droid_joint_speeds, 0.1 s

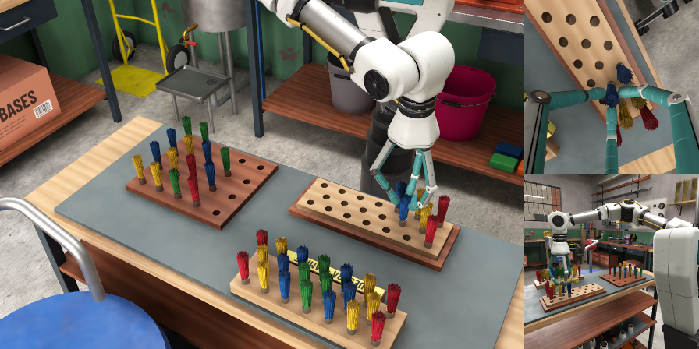R joints 120 -1 -114 73 -58 76 129, 514 171 952, -2 2 -100, -43 90 2, 21, tips 0 -16 198, 14 8 198, -15 9 198. Torso joints 280. Base. Camera 1303 336 1659, -66 -40 -63, -47 88 -6

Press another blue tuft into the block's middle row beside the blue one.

[0.16, 0.19, 0.08, 0.12, 0.06, 0.14, -0.05, 0.88, 0.000, 0.000, 0.000, 0.000, 0.000, 0.000, 0.000, 0.000, 0.000, 0.000, 0.000, 0.000, 0.00]
